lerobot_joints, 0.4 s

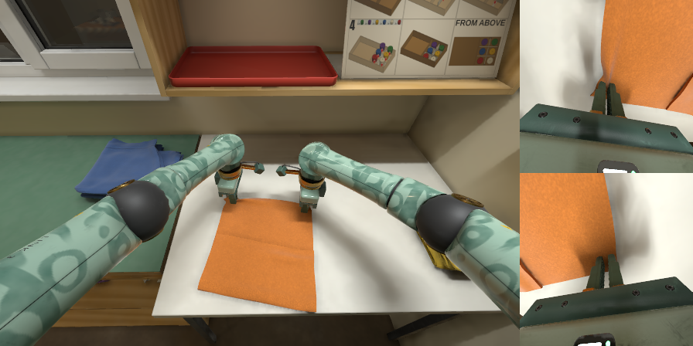R joints 68 16 -76 56 91 -94 -13, 569 -142 776, 0 -1 -100, 99 -16 1, 9. L joints 71 -5 -67 22 84 -90 -46, 601 85 776, -1 0 -100, -99 16 1, 5. Torso joints 323. Base. Head 0 46. Camera 151 0 1360, 70 0 -72, 0 -100 0
{"right_j1.pos": 67.5, "right_j2.pos": 15.7, "right_j3.pos": -75.9, "right_j4.pos": 56.5, "right_j5.pos": 90.5, "right_j6.pos": -94.1, "right_j7.pos": -12.6, "right_grip.pos": 8, "left_j1.pos": 71.2, "left_j2.pos": -5.3, "left_j3.pos": -67.2, "left_j4.pos": 22.2, "left_j5.pos": 83.9, "left_j6.pos": -89.5, "left_j7.pos": -46.0, "left_grip.pos": 5, "t1.pos": 323.0, "forward.pos": 0.0, "left.pos": 0.0, "turn_left.pos": 0.0, "pan.pos": 0.0, "tilt.pos": 45.9}

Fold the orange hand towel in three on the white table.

{"right_j1.pos": 67.5, "right_j2.pos": 16.4, "right_j3.pos": -76.1, "right_j4.pos": 58.0, "right_j5.pos": 90.7, "right_j6.pos": -94.8, "right_j7.pos": -11.5, "right_grip.pos": 5, "left_j1.pos": 70.5, "left_j2.pos": -3.6, "left_j3.pos": -67.3, "left_j4.pos": 26.1, "left_j5.pos": 84.0, "left_j6.pos": -91.3, "left_j7.pos": -43.5, "left_grip.pos": 6, "t1.pos": 322.7, "forward.pos": 0.1, "left.pos": -0.2, "turn_left.pos": 0.0, "pan.pos": 0.0, "tilt.pos": 45.8}
